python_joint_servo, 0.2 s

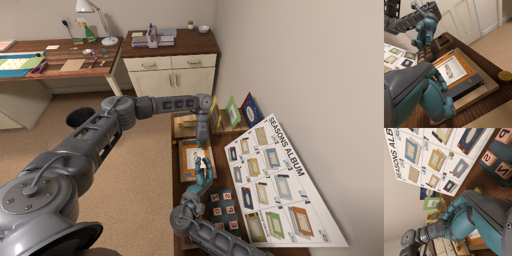R joints 56 3 -110 104 -26 -84 -128, 400 200 123, 61 76 23, 66 -33 -67, 21, tips 14 29 124, 24 64 125, 6 65 125, -10 40 66. L joints 62 49 -77 69 110 -91 -111, 496 319 9, -4 3 -100, 60 80 0, 9, tips 18 -30 107, 18 -62 108, 6 -45 63, -10 -43 56. Torso joints 436. Base. Head 48 55. Camera 209 54 686, 39 43 -82, 74 -67 0
right.servo_j([0.980, 0.044, -1.917, 1.812, -0.461, -1.470, -2.231])
right.gripper.move(0.021)
right.move_thumb(0.014, 0.029, 0.124)
right.move_index(0.024, 0.064, 0.125)
right.move_middle(0.006, 0.065, 0.125)
right.move_ring(-0.010, 0.040, 0.066)
left.servo_j([1.075, 0.851, -1.343, 1.200, 1.917, -1.583, -1.933])
left.gripper.move(0.009)
left.move_thumb(0.018, -0.030, 0.107)
left.move_index(0.018, -0.062, 0.108)
left.move_middle(0.006, -0.045, 0.063)
left.move_ring(-0.010, -0.043, 0.056)
torso.move(0.436)
base.move(0.000, 0.000, 0.000)
head.move(0.832, 0.953)

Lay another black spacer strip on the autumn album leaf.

right.move_thumb(0.015, 0.029, 0.124)
left.servo_j([1.076, 0.839, -1.344, 1.179, 1.923, -1.600, -1.940])
left.gripper.move(0.000)
left.move_thumb(0.017, -0.033, 0.104)
left.move_index(0.019, -0.056, 0.105)
left.move_ring(-0.010, -0.042, 0.056)
